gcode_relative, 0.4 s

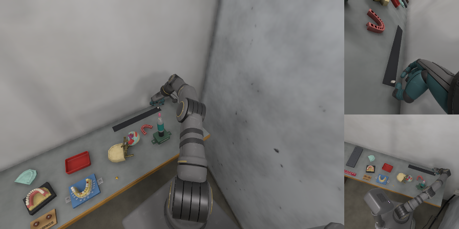R 588 -254 25, 18 -12 -98, 54 84 0, 8, tips 14 24 90, 15 54 92, 5 36 62. Base. Head -39 48. Camera 1 108 688, 52 -43 -74, -63 -78 0

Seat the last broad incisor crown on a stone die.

G91 G1 X-0.8 Y1.5 Z-17.0 A0.0 B0.0 C1.4 S8.1
